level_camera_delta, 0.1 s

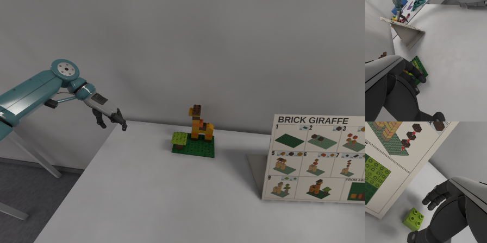R 752 500 199, 0 100 0, 20 0 98, 57, tips 15 10 125, 21 83 126, 4 82 126. L -258 381 391, 0 100 0, -98 0 17, 44, tips 15 -7 120, 15 -88 121, 6 -43 74. Base. Head 2 42. Camera 545, 0 67 74, 100 0 0

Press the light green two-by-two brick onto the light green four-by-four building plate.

R497521505500499500479t500511500i500489500m500488500 L500500500500500500499t500500500m500500500 B500500500 E500500
